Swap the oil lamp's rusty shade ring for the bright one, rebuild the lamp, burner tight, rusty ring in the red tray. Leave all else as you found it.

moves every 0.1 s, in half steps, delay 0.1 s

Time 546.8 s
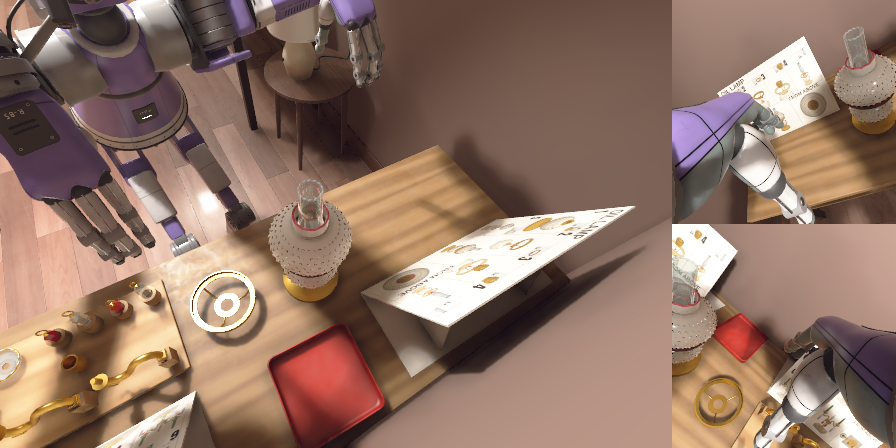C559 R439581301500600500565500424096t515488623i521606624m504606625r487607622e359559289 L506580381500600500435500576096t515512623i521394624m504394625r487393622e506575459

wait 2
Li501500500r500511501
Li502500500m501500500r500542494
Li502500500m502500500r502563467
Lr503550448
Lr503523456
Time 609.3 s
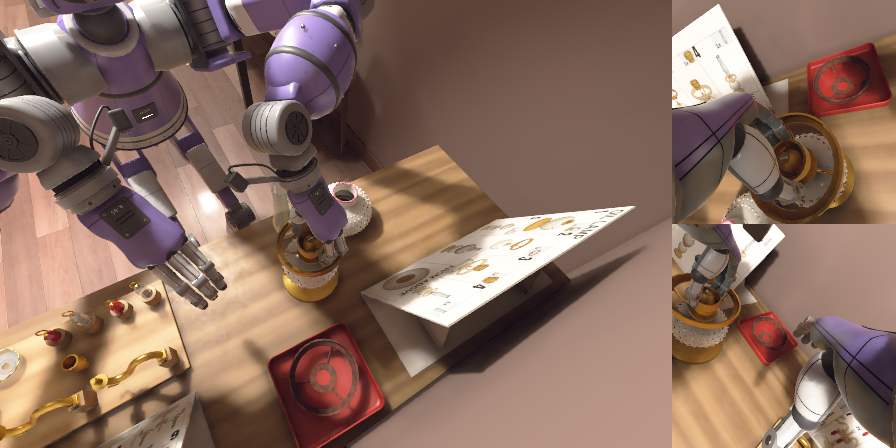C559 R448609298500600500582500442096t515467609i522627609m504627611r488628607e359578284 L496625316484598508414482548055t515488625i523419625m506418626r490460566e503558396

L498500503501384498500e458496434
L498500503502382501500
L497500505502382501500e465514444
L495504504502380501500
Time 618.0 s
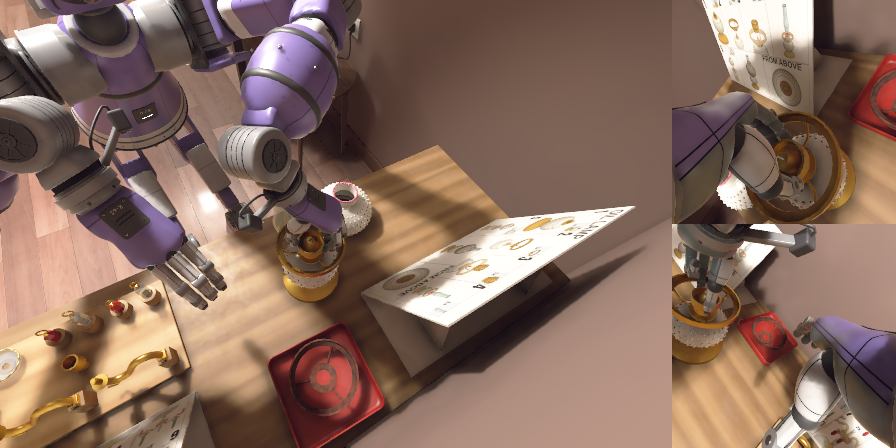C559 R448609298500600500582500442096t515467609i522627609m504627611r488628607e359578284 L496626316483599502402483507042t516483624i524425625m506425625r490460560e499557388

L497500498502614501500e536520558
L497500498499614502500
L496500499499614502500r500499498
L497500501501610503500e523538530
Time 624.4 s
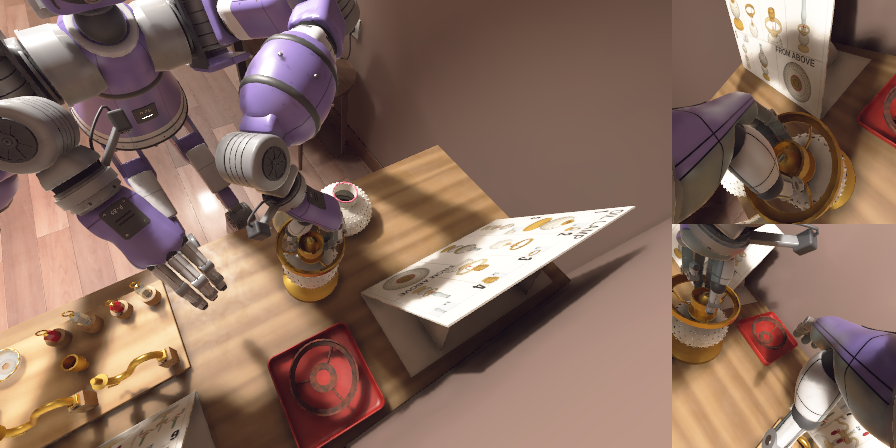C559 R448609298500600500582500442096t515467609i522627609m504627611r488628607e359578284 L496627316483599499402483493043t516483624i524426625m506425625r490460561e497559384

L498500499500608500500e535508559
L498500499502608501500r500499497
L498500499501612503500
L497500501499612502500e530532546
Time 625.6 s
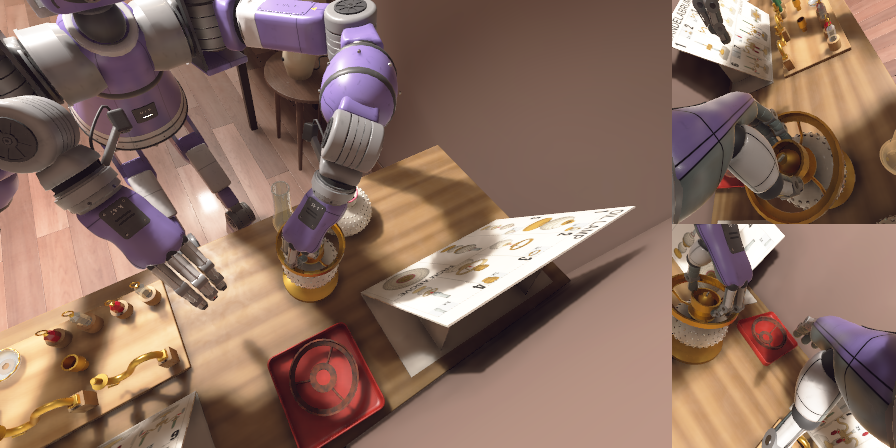C559 R448609298500600500582500442096t515467609i522627609m504627611r488628607e359578285 L495627316513599511571483569043t516482624i524425625m506424625r490457556e510577399

L499500502503550499500
L501500503502548501500
L501500503502548501500
L499500502503546499500e483500465
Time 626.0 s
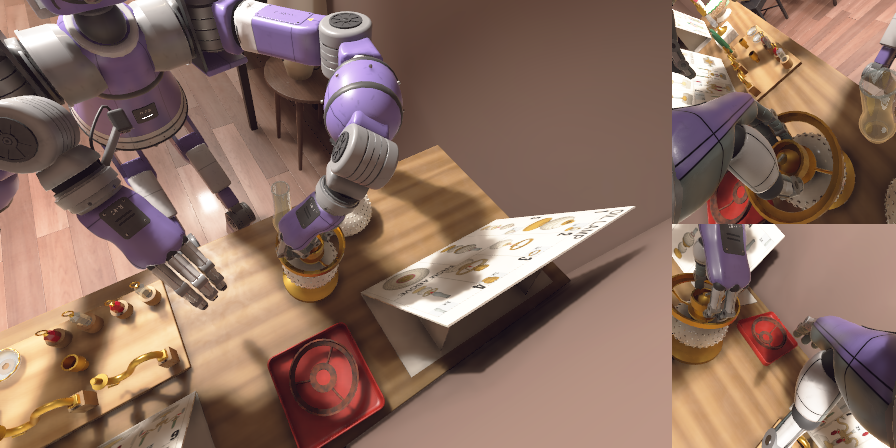C559 R448609298500600500582500442096t515467609i522627609m504627611r488628607e359578284 L495627316516599505593483532043t515482624i524425625m506424625r490457556e507580390

L499500502501548498500
L502500501501548498500
L502500501501548498500
L502500501501548498500
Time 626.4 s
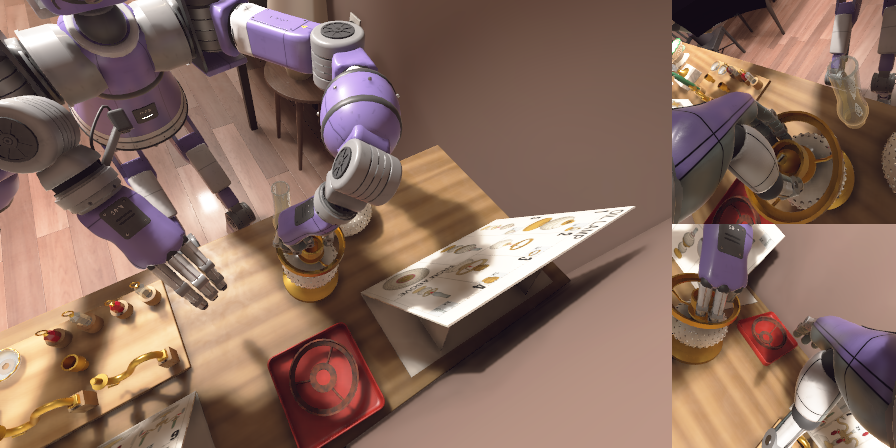C559 R448609298500600500582500442096t515467609i522627609m504627611r488628607e359578284 L495627316517599500599483500043t515482624i524425625m506424625r490457556e504581385

L501500503500546500500e482492473
L501500503500546500500t499480496
L501500503501538498500
L502500501501524498500
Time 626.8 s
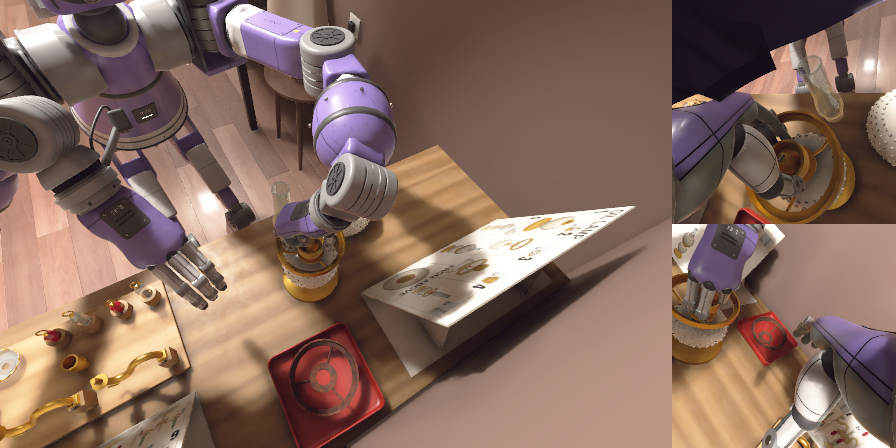C559 R448609298500600500582500442096t515467609i522627609m504627611r488628607e359578284 L495627316516599493592483465042t518483624i523425625m505425625r490457556e500580378

L500500500500492500500t496480496m501509497
hold
Lt495480496
hold
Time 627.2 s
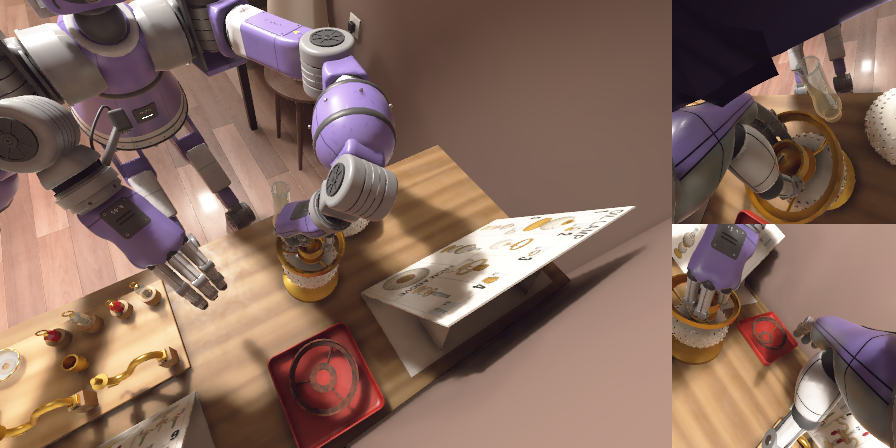C559 R448609298500600500582500442096t515467609i522627609m504627611r488628607e359578284 L495627316516599494594483469043t516483624i524425625m506425625r490457556e500581379

hold
Ri500499501
Rt500503503i500495505m500498502r500495502
Rt501509508i501492508m501492507r499469508
Rt500516512i502484512m502486511r500426492
Rt500517510i502485509m502483511r502423464
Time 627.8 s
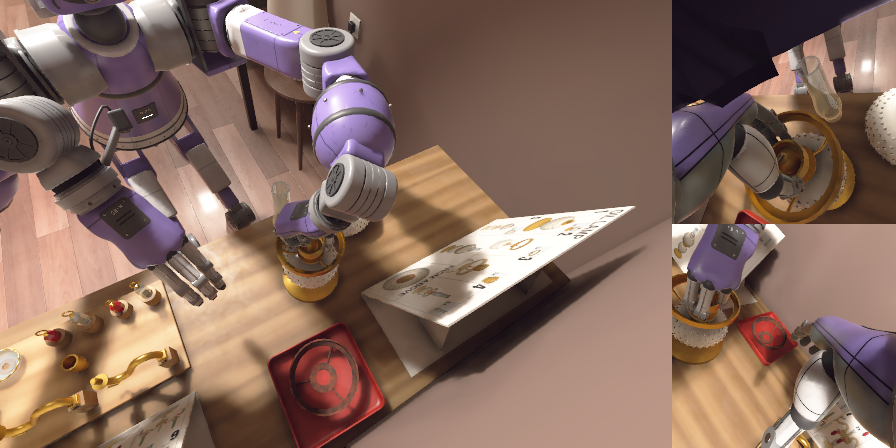C559 R448609298500600500582500442096t516472614i522622615m505622616r487606614e359578285 L495627316516599494594483469043t516483624i524425625m506425625r490457556e500581379

Rt502512506i501487507m501487508r504450453
Rt500506503r502485467
Rm500497501
Rr500500496 Lt495480496
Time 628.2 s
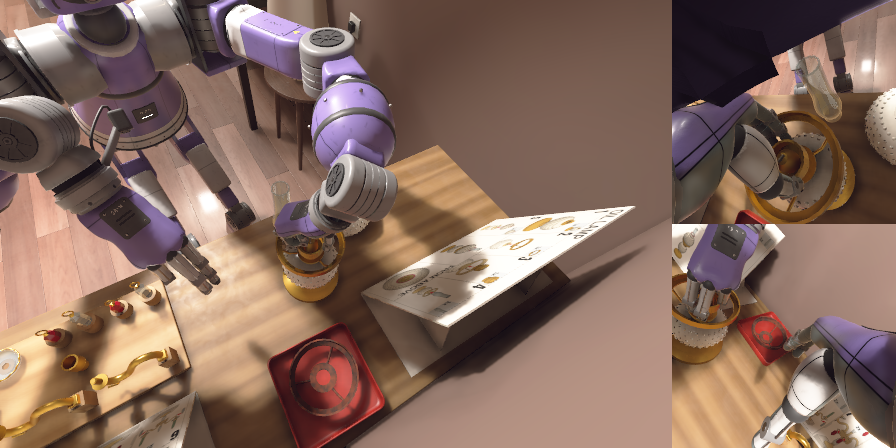C559 R448609298500600500582500442096t516487623i524606624m506607625r490540568e359578285 L495627316516599494594483469043t516483624i524425625m506425625r490457556e500581379

Rt499505502i500491502m500495500 Lt497488498i500507499m500506499
Rt500511501i500486501m500490500 Lt500498500i500501500m500501500
Rt500512501i500486501m500488500 Lt500501500i500499500m500499500
Rt500512500i500491500m500488500 Lt500501500i500498500m500498500
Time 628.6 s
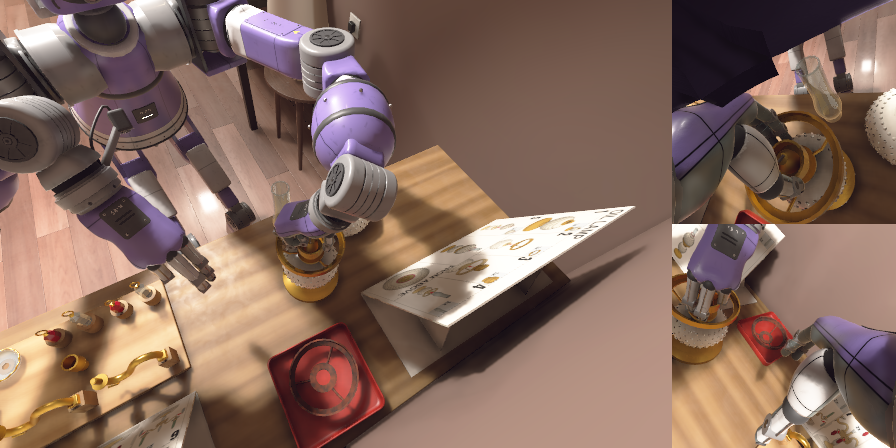C559 R448609298500600500582500442086t515495624i523594626m506599625r490540566e359578285 L495627316516599494593483469045t516484625i524424626m506424626r490457556e500581379

Rt499505500i500496500m500495500 Lt499501500i500498500m500498500
Rt500504500m500495500 Lt499502500i500498500m500498500
Rt500505500i500498500m500498500r500500499 Lt499506500i500494500m500495500r500501503
Rt500501500i501500500m500499500r501500500 Lt499504500i500495500r500501505
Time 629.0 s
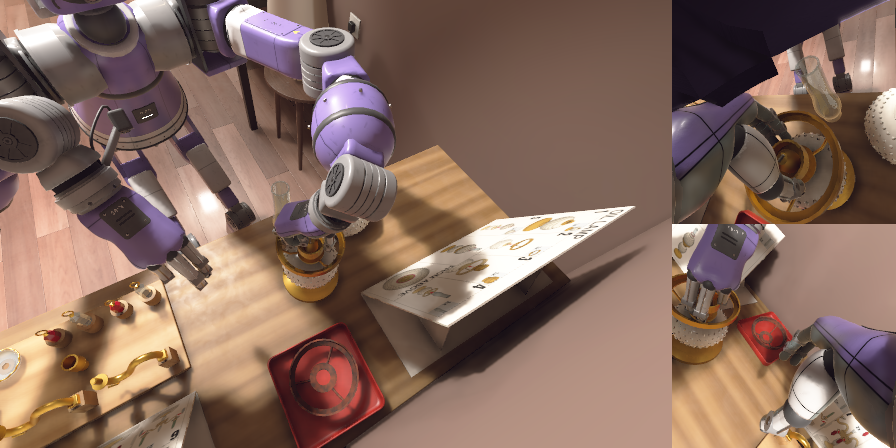C559 R448609298500600500582500442069t515505624i523588626m506590625r490540566e359578285 L495627316516599494593483468051t516487625i524421626m506421626r490458556e500581379

Rt500501500m500499500 Lm501496500r500501505
Rt500499500i500501500 Lm501496500r500501506
Lm501495500r500501505
Rr499500500 Lr500501504
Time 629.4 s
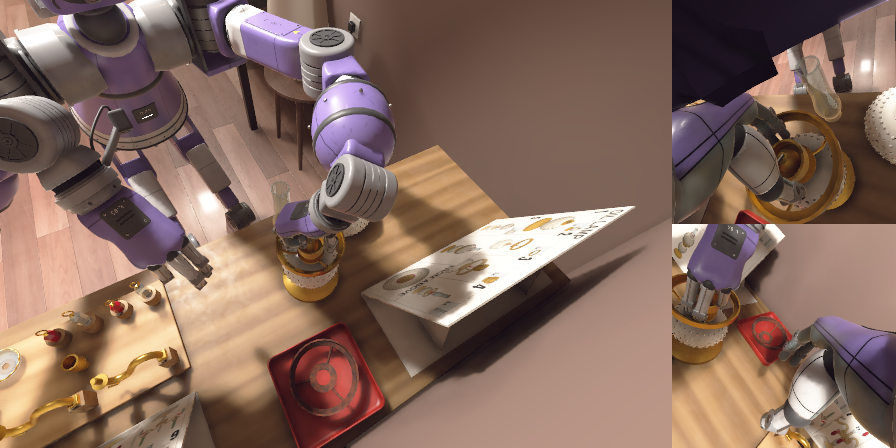C559 R448609298500600500582500442068t515505624i524589626m506589625r491540566e359578284 L495627316516599494593483468056t515490625i524418626m506420625r490459563e500581378

Lm500494500
hold
R504500508500498500500 L499492502m500494500
R518504527500490500500 L499474502
R537510553500482500500 L510454507499490502500
